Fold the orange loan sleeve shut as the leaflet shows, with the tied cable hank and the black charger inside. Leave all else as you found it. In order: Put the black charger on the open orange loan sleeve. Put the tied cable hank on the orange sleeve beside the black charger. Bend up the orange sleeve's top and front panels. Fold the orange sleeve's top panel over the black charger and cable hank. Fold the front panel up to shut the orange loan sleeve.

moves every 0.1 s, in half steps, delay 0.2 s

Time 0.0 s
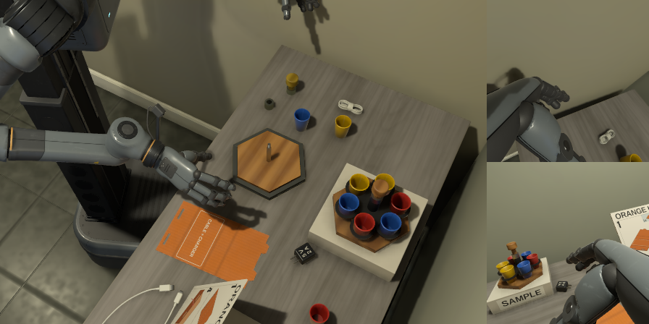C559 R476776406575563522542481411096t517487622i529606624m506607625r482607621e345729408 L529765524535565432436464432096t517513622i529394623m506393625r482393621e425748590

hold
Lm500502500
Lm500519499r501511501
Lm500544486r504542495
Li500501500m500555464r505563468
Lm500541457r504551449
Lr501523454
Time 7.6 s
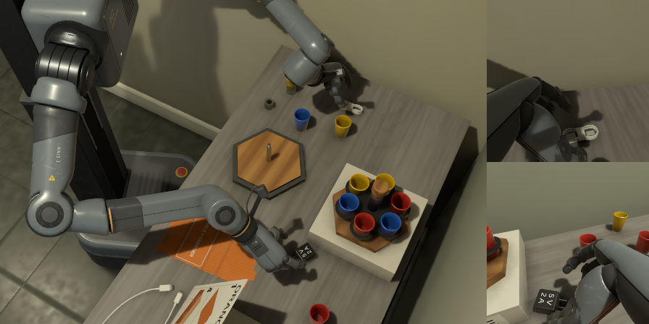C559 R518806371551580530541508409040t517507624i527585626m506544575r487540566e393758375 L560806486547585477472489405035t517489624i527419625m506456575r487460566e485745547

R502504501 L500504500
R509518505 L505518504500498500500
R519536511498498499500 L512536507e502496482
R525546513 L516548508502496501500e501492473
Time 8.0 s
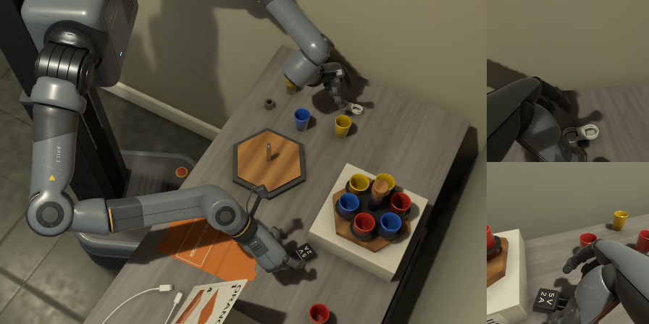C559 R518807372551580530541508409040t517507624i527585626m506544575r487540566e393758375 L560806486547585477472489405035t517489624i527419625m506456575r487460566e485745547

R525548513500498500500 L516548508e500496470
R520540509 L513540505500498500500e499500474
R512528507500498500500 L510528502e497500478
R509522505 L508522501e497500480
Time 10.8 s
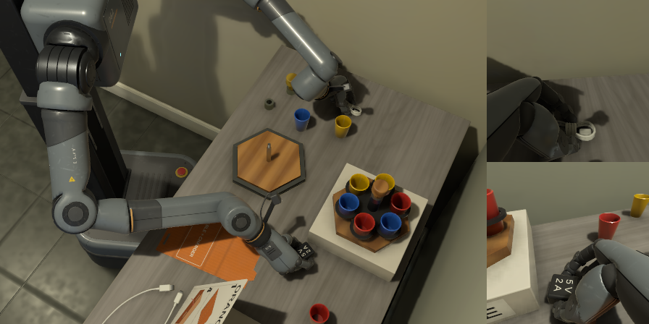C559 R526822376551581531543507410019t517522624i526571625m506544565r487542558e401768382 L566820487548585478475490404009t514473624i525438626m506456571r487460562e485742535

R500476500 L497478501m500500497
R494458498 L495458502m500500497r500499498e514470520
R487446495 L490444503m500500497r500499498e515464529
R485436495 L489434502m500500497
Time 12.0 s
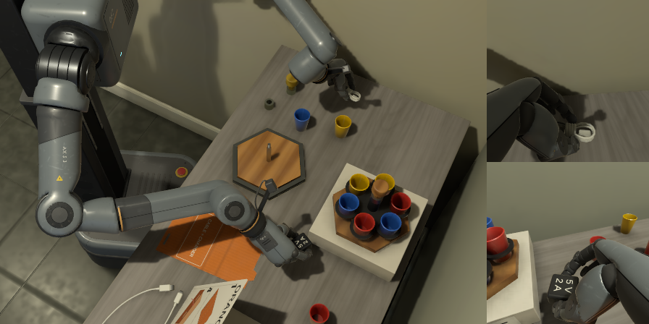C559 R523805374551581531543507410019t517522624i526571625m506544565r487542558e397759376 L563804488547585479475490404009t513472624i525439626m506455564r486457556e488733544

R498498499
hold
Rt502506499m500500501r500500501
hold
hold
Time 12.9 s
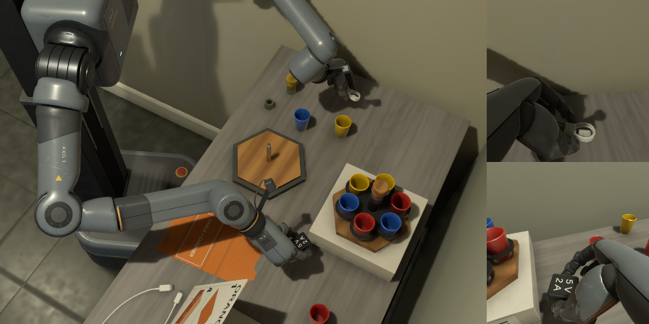C559 R523803375550581531543508410019t518522624i526571625m506544566r487542559e397758375 L563802487547586479475490404009t513472624i525439626m506455564r486457556e489732544

R491468571499472502500t501506499e497470484 L468468452506498502500
R492484580500468500500e500474487 L466482454506496502500
R494492583500466500500t501507499i499493498 L462488463504498501500
R493490585500466500500t501506499i499494499m500500499 L459484472504500501500
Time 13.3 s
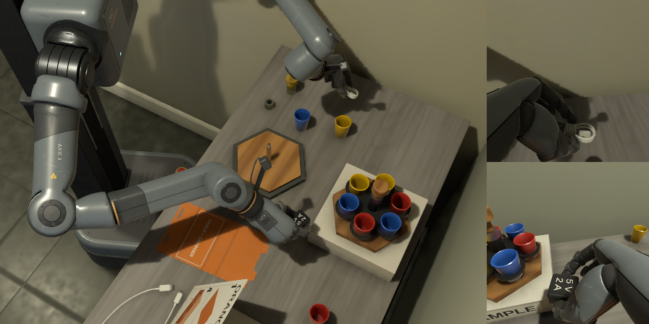C559 R521793386545581537556507417019t518523623i526571625m506544566r487542559e396752372 L558792480547586481476492403009t513472624i525439626m506455564r486457556e489727540

R491488584500466500500t501508499i499493499r500500499 L452482485502502501500
R494486583502466501500t501507499 L449480488498502499500
R494488581502466501500 L449482488496504499500
R494490581500468500500t501508498i499492498e524486494 L448482485494506498500
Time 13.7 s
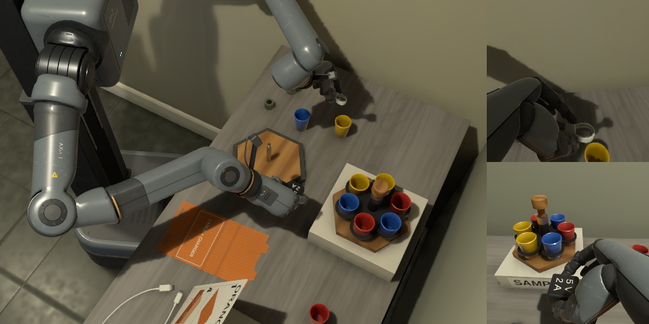C559 R519791406533581548576507436018t518523624i526571625m506544565r487542558e398748370 L548789474546587483476494403009t513472624i525439626m506455564r486457556e489725537

R492492574500472500500t501509498i499490497m500500499 L450484484494506498500
R495492562503476499500t502511498i499489497r500501499 L458486487494506500500
R497494537503484499500t502510498i499491498m500501499 L474492490
Rt502506499i499495499 L491498497
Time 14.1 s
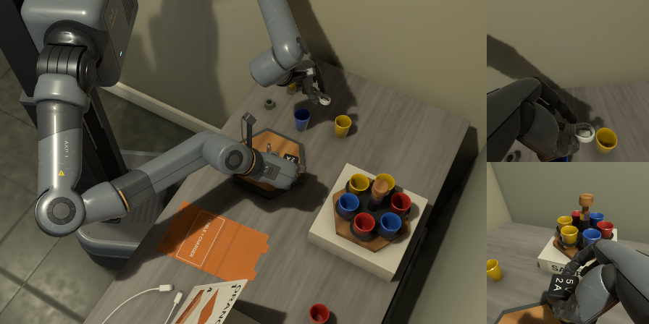C559 R518790421523581554588507452018t518523624i526571625m506544565r487542558e402747369 L538785471547586479473491404009t513472624i525439626m506455564r486457556e490724540

R500500500r500499501
Rm500500501
hold
hold
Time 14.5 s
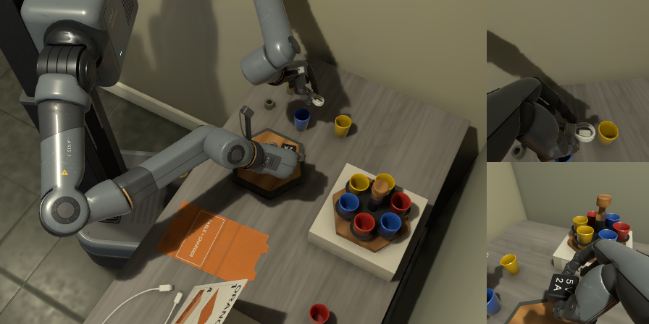C559 R518789426519581556591507459019t518522624i526571625m506545564r486543557e404747369 L535785470546585476471489405009t513472624i525439626m506455564r486457556e490724541

B500500497
B500500490
B500500478
R499500497 B500500465
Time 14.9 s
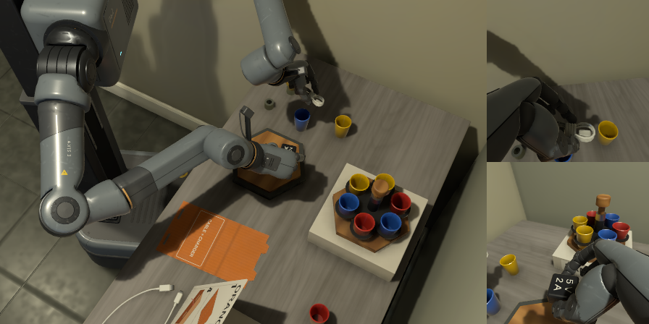C559 R517789426519581556591507458019t518522624i526571625m506545565r487542558e404747369 L535785470546585476471489405009t513472624i525439626m506455564r486457556e490724541

R497500497 L497498497 B500500454
B500500445
R497498497 L497498497 B500500438
L499500497 B500500431
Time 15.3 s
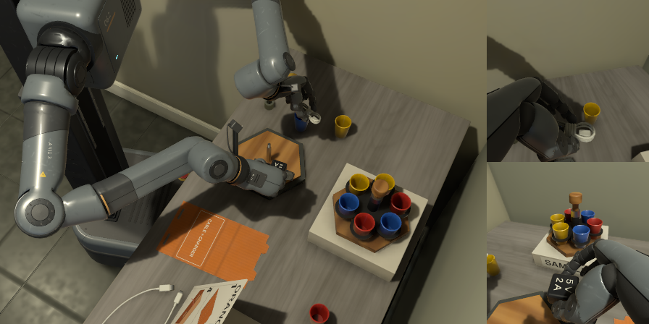C559 R509789412525581553585507448019t518522624i526571625m506545565r487542558e392747368 L531785454543586471461489409009t513472624i525439626m506455564r486457556e494724531

B500500425
B500500421
R498500499 B500500420
B500500420
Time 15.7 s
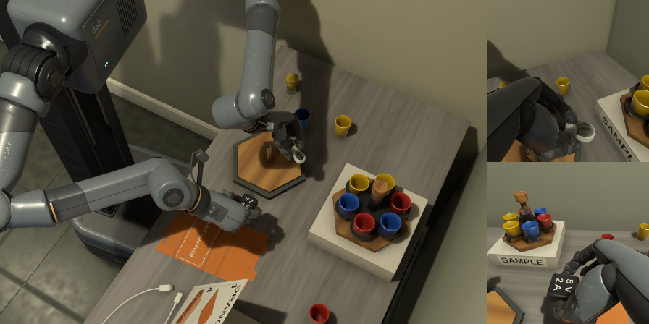C559 R489789389536581547573507432019t518522624i526571625m506545565r487542558e367746370 L519785425536586463443489419009t513472624i525439626m506455564r486457556e499724509

B500500420
B500500424
B500500429
B500500436
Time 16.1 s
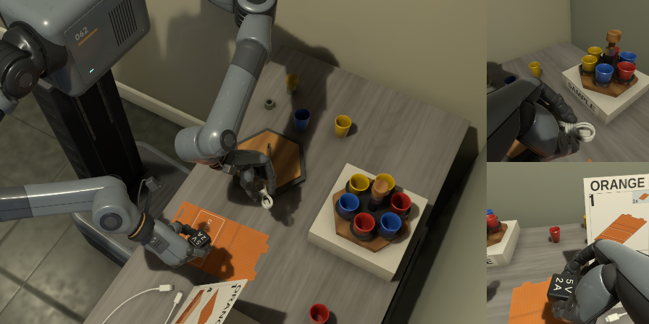C559 R462789368546581537555507417019t518522624i526571625m506545565r487542558e339746379 L500785397527586456425489434009t513472624i525439626m506455564r486457556e499724484

B500500444
B500500454
R503498503 L503500503 B500500465
B500500475
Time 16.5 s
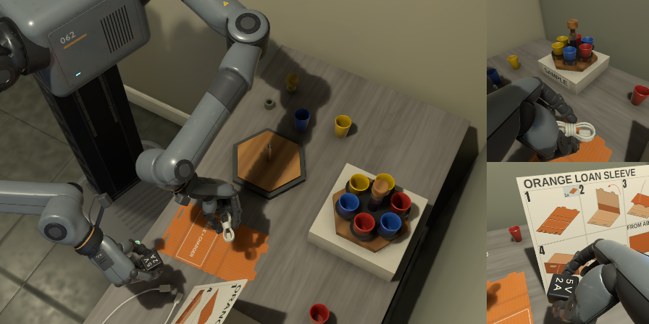C559 R437789357552580528539507408019t518522624i526571625m506545565r487542558e317746392 L480785378518586452414490449009t513472624i525439626m506455564r486457556e495724462

R504500501 B500500487
R504500501 L504500501
hold
hold
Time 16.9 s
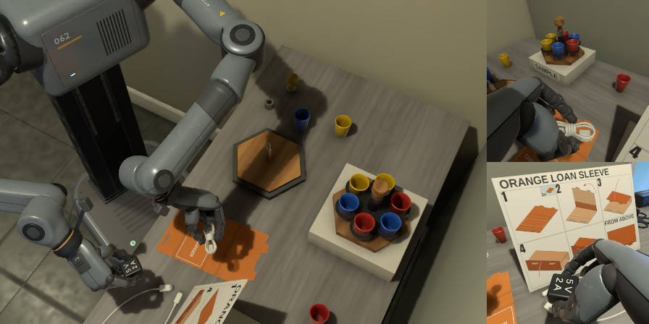C559 R429789355554580525533507406019t518522624i526571625m506545565r487542558e309746398 L472785373515586450411490455009t513472624i525439626m506455564r486457556e492724454

L499498502
hold
hold
hold
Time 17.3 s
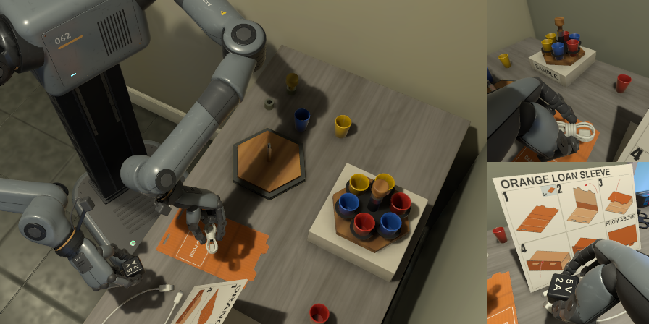C559 R429789355554581525533507406019t518522624i526571625m506545565r487542558e310747398 L473785373515586450411489455009t513472624i525439626m506455564r486457556e493724455

R519508513500488500500 L498510518500512500500
R539514529500474500500 L493520536500524500500
R550518537500466500500 L494526545500532500500
R552520538500466500500t500508499i499493499 L494524547500532500500
R552520538500466500500t500509498i499491498 L491526548500534500500
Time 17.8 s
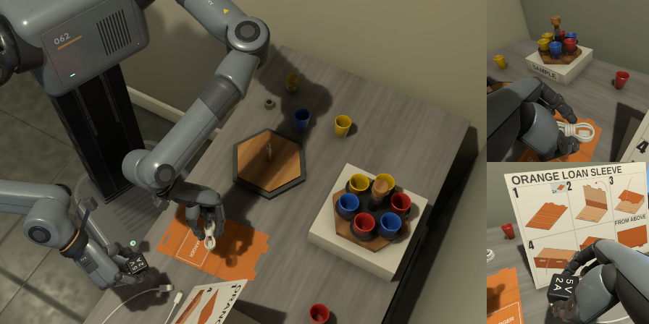C559 R433791358551581530542507409019t518522624i526571625m506545565r487542558e312747395 L472787377511586449408490463009t513472624i525439626m506455564r486457556e496724458

R550520539500464500500t501510498i499490498m500500499r500501499 L489526547500534500500
R550520539500464500500t502511498i499489498 L492526546500532500500
R550520537500466500500t502512498i499487497 L492528546499532502500
R550522537500466500500t502513497m500500499 L492530546499532502500
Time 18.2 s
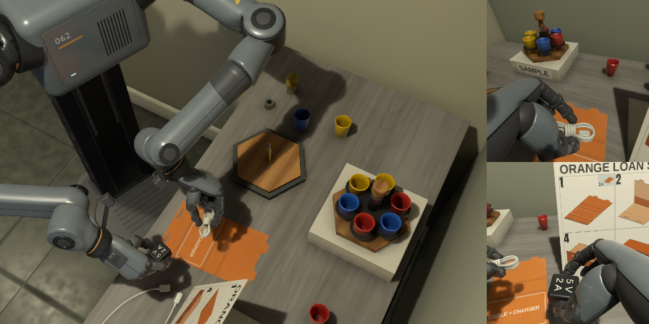C559 R444795367542581542563507423018t517523623i526571625m506545565r487542558e321749389 L470792387498585448401490486009t513472624i525439626m506455564r486457556e505723467

R547526536500468500500 L493534544500530500500
R534534525500478500500r500500499 L495538532500522500500
R519536513500486500500 L496538518500514500500
R507524505t503511498i499489497 L498524506
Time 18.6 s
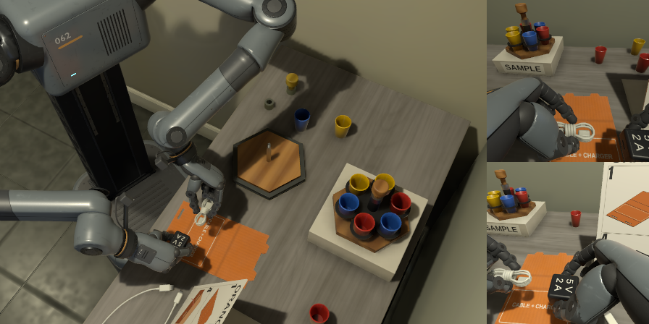C559 R454800375530581551580508441018t517523623i526571625m506545564r486543557e332751384 L468799396486585450401489509009t513472624i525439626m506455564r486457556e510722476

Rt502507499i499493498 L497510501
Rt502505499i499494499m500500501r500500501
hold
R501502503m500499502r500499502 L502502501
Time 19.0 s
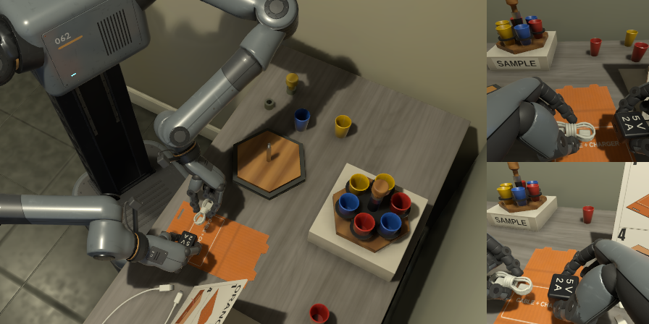C559 R457806376527581553584508446018t517523623i526571625m506545563r486543556e336754384 L467804399483585451402489516009t513472624i525439626m506455564r486457556e511724478

R506524506 L501518496
R511546510 L502538494
R513552511 L503548492
R511546510 L503546492
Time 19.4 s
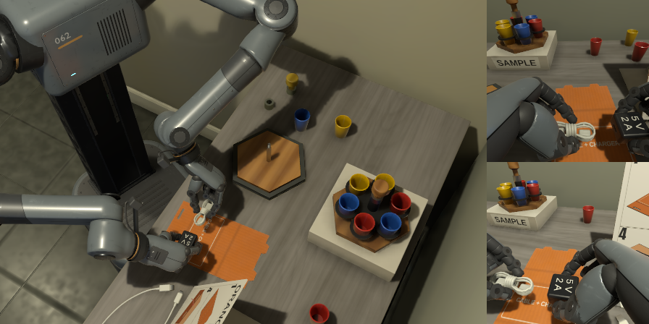C559 R457807377527581553584507446019t518522623i526571625m506544565r487542558e336755385 L467806398483585450402489515009t513472624i525439626m506455564r486457556e511725477

R506538506 L501538496500502500500
R503528503 L499526497
R502522501 L500522500
R498520499 L500520500
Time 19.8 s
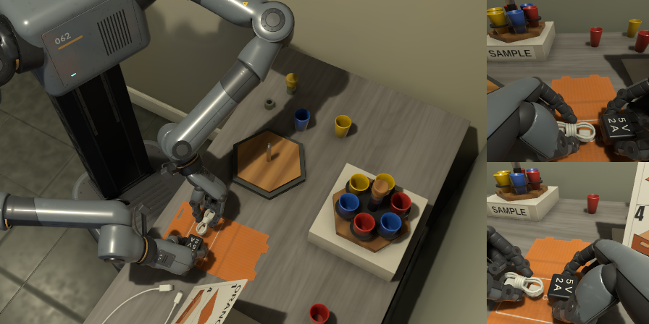C559 R459818379526581553584508446019t518522623i526571625m506544565r487542558e340760387 L468815397483585451402489516009t513472624i525439626m506455564r486457556e509731476

R498512499 L500518500
R500504500 L499516502
L499510502
hold
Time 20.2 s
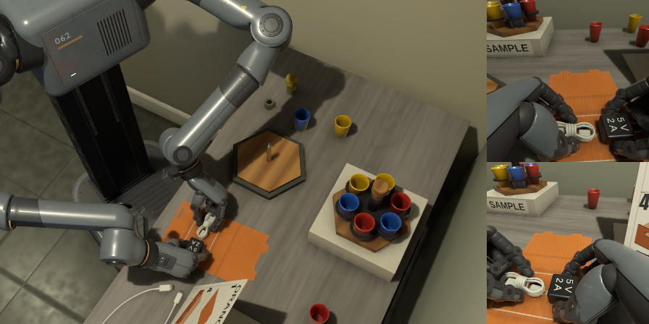C559 R459822379527581553584508446019t518522623i526571625m506544565r487542558e341762388 L468820397483585451402489516009t513472624i525439626m506455564r486457556e508733475

hold
hold
R500500500
hold
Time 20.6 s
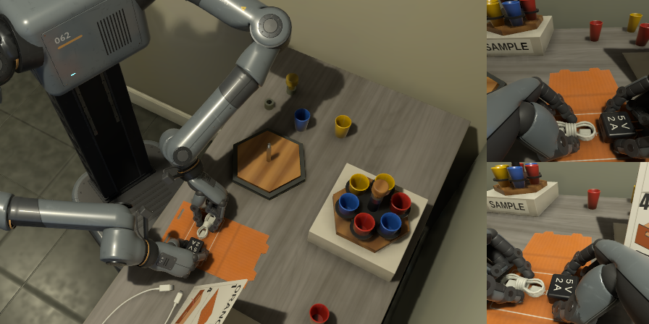C559 R459822379527581553584508446019t518522623i526571625m506544565r487542558e341762388 L468821397483585450402489516009t514472624i525439626m506455564r486457556e508734475

R501500498
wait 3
Rt501503500i500497500 Lt504484496i499516494m500500501r500500501
Rt501500500i500499500 Lt504493498i500506497m500501505r500502504
Rt500499500i500501500 L500502500t503502500i500495499m500502508r500501505
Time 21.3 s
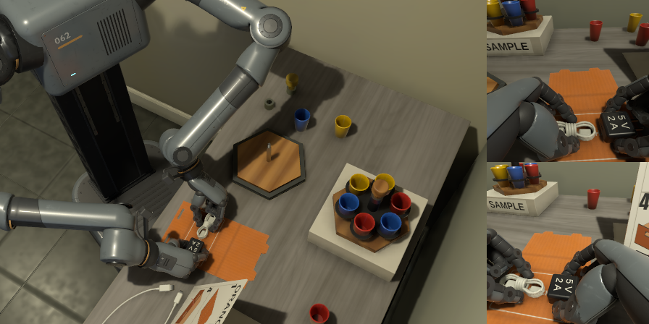C559 R459822379527581553584508446019t518522623i526571625m506544565r487542558e341762388 L468821397483585450402489516009t514472624i525439626m506455564r486457556e508734475

Rt500498500i500502500 Lt503505500i501492499m500500506r500503507
Rt500498500i500502500 Lt502505500i501492499m500499506r500502507
R500498500t500497500i500503500 Lm500500504r500501505
R497490497t500494500i501506500m500500504r500499503 L501490504i500498500m500500503
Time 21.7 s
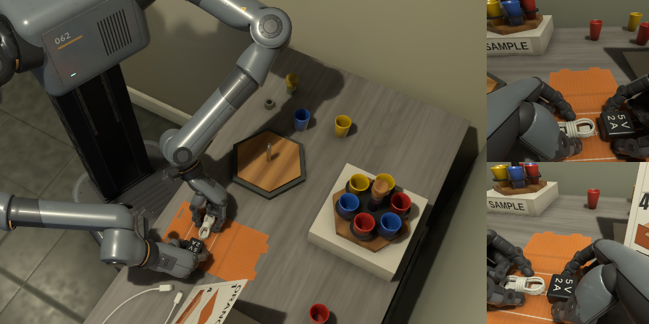C559 R460822379527581553584508446022t518520624i526573625m506544565r487542558e341762388 L468821397482585451402489516015t517476624i525432625m506456571r487460563e508734475

R494482494t499495500m500500506r500499505 L501480509i500501500
R493478491i500503500m500500506r500499506e491482490 L500476511t499500500
R491474490m500500505r500499505e489480490 L502474513
R488464485e487476489 L503462516t500499500
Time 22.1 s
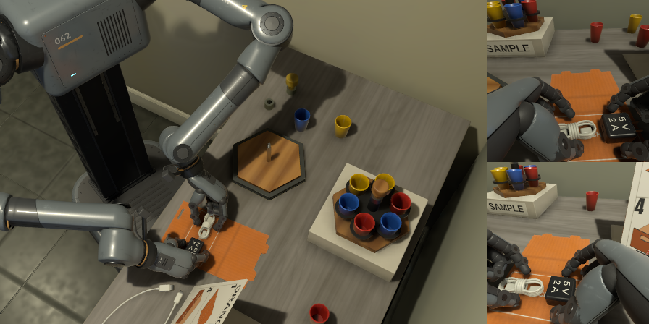C559 R459819378527581553584508446030t518515624i526579625m506544570r487541562e340761387 L468818398482585451402489516020t517479624i526429625m506456575r487460566e509733476

R485452482m500500502r500500502e483472489 L501450520
R486438484e481466487 L501438520
R489436490m500500501 L502434513
R494458494 L500456506
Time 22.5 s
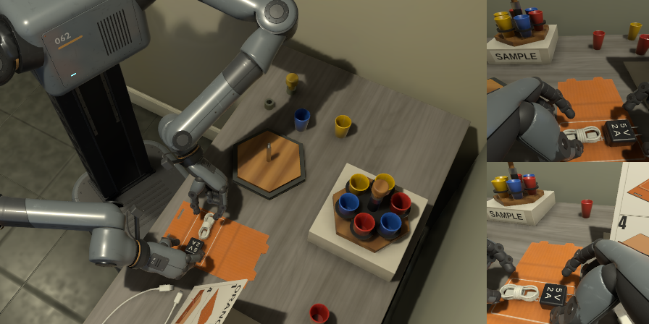C559 R456811374527581553584507446030t517514624i526579625m506544574r487540566e337756385 L468810402482585451402489516019t517478624i526429625m506456575r487460566e511727479

R499486497
L500500500
hold
hold
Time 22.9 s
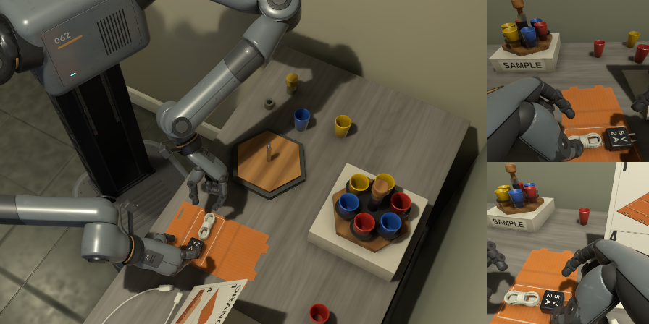C559 R455803374527581553584507446030t517514624i526579625m506544575r487540566e335751383 L468802403483585451402489516019t517478624i526429625m506456575r487460566e513722481

Lt500504500i501495501
L500500500t500514501i502484502
Lt500525500i502476501
Lt501527499i503472498
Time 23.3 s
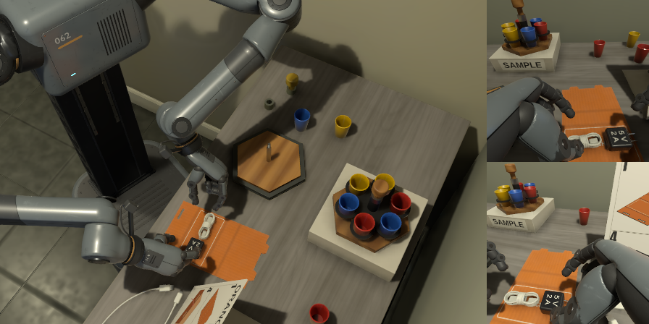C559 R455803374527581553584507446030t517514624i526579625m506544575r487540566e335751383 L468802403483585451402489516027t517483624i526423626m506456575r487460566e513722481

Lt500521497
Lt500512497
hold
hold
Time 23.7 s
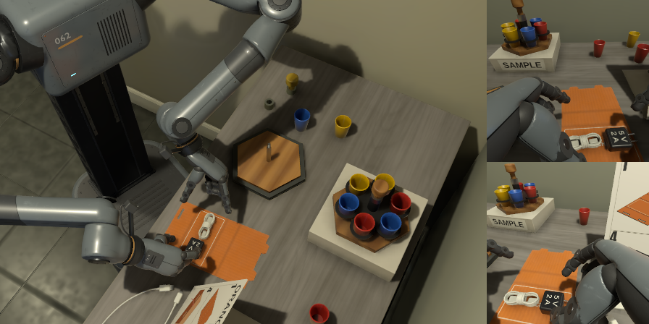C559 R455803373527581553584508446030t517514624i526579625m506544575r487540566e335751383 L469802403483585451402489516067t517510623i529396624m506456575r487460566e513722481

hold
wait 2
Rt500496501i501504501
Rt499488501i501514501
Rt500480500i502518500
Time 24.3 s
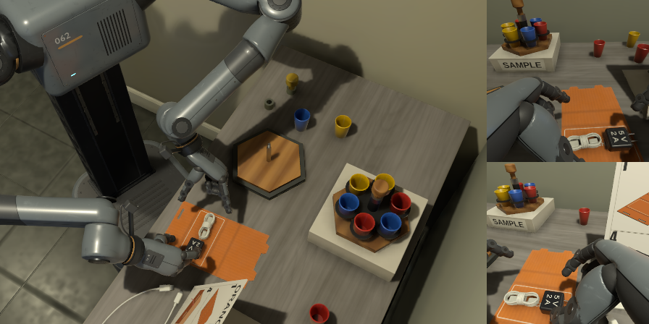C559 R455803373527581553584508446032t517513624i527580626m506544575r487540566e335751383 L468802403483585451402489516070t517513622i529396624m506456575r487460566e513722481

Rt500479498i501517498
Rt500484497i501514497
Rt500492498
hold
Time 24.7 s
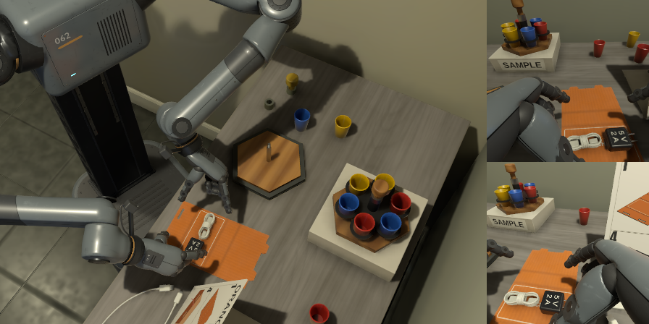C559 R455803373527581553584508446062t517492624i528599625m506544575r487540566e335751383 L468802403483585451402489516070t517513622i529396624m506456575r487460566e513722481

hold
hold
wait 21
R496500511493488495500t500510502i499491502 L516506485509502499500t500489502i500505501
R492502523488476491500t500516501i498486501 L530510470517506500500t500484501i499510501
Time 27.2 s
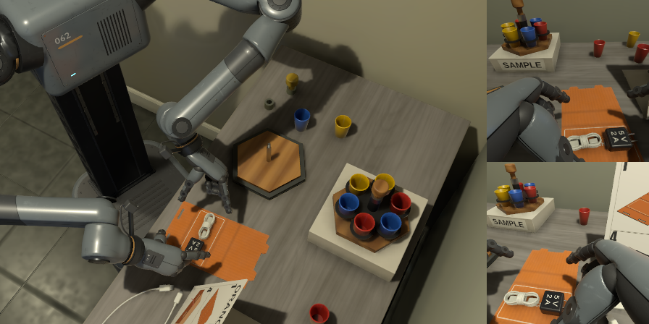C559 R455803373527581553584508446071t516487622i529605624m506544575r487540566e335751383 L468802403483585451402489516070t517513622i529396624m506456575r487460566e513722481

R489506526484470490500t500516497i498485499 L537512462522508499500t500483496i499511500
R489506526484468492500t500512493i499489495 L536512464522506499500t500487491i499508499
R489508526484468492500t500511487i499489488 L533510467520506499500t500488485i499508493
R490508526486468491500t501509491i500492492 L529510472517506500500t500496493i499511486
